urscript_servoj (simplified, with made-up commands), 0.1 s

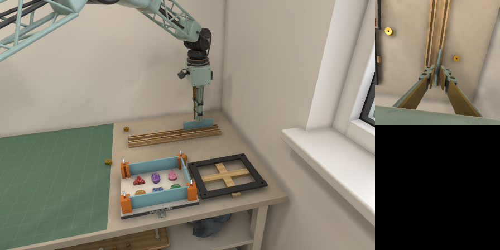R joints -4 65 57 0 58 -140, 1059 70 883, 0 0 -100, 59 81 0, 18. Torso joints 167. Base. Camera 263 -578 1404, 65 58 -48, 66 -75 -3
servoj([-0.0667, 1.1339, 0.9893, 0.0033, 1.0181, -2.4471])
rq_move(229)
set_torso([0.167])
set_base([0.000, 0.000, 0.0000])

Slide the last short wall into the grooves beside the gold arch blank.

servoj([-0.0663, 1.1557, 0.9886, 0.0033, 0.9952, -2.4475])
set_base([0.000, 0.000, 0.0003])
